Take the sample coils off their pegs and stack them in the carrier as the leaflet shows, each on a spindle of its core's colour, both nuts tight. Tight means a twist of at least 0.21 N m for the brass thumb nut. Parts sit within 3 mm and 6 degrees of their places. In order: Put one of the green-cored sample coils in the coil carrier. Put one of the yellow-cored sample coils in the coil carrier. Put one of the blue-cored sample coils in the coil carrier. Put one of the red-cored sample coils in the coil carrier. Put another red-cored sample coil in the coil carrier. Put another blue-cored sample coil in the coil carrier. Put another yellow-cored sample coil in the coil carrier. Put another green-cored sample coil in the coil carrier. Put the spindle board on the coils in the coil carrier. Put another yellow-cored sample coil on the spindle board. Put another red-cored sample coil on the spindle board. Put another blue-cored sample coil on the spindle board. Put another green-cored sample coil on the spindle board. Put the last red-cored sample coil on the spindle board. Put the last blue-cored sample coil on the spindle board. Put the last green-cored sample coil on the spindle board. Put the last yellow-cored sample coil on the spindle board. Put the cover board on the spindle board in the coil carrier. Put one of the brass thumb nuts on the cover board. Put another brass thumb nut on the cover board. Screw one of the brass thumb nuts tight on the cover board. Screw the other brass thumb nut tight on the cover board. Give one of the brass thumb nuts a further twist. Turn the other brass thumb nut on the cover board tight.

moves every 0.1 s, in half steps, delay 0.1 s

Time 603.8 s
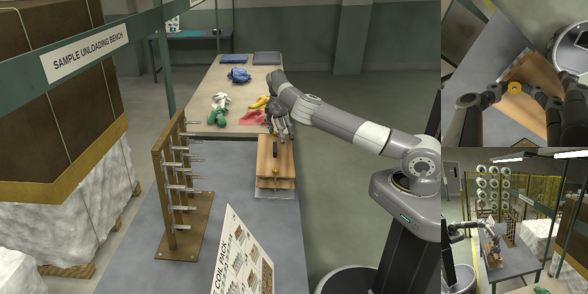C530 R564684611501600500551500414025t500475675i530595677m500523677r470595676e576613513

hold
R500500500500500500500
hold
hold
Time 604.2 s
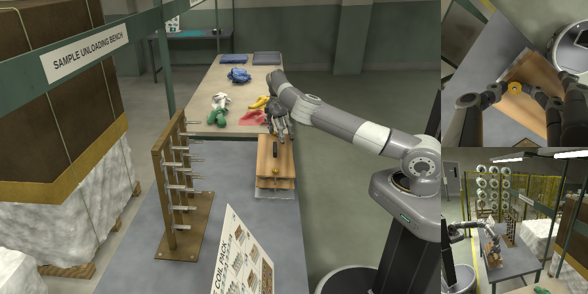C530 R564684611501600500552500414025t500475675i530595677m500523677r470595676e577613513

hold
Rt500518493m500472488
Rt500508497m500488496
Rt500499500m500500501
Rt500498500m500502500
Rt500497500m500503500
Rt500497500m500503499
Rt500492500i500512493m500507500r500512494
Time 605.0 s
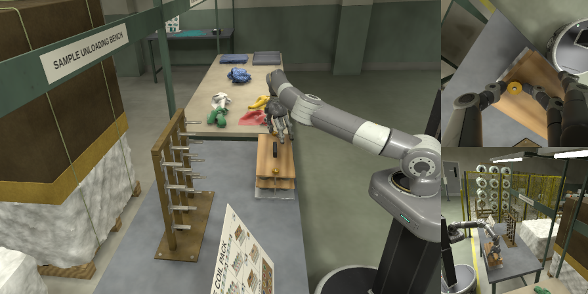C530 R564684611501600500551500414031t500472675i530595677m500526678r470595676e577613513

Ri500517491r500520489
Ri500519488
Ri500516489r500514490
Ri500513490r500511492
